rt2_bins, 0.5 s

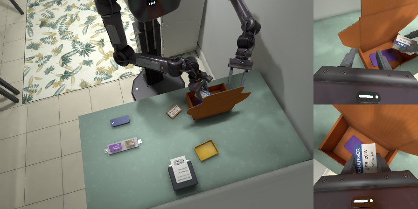R 519 66 130, 44 23 -87, 46 -89 0, 51. L 553 231 179, 62 -50 -60, -64 -77 -1, 54. Base. Camera 889 -330 1070, -41 14 -90, 43 90 -6

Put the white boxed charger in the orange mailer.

0 149 155 118 128 127 151 151 128 128 128 128 128 128 129 128 128 128
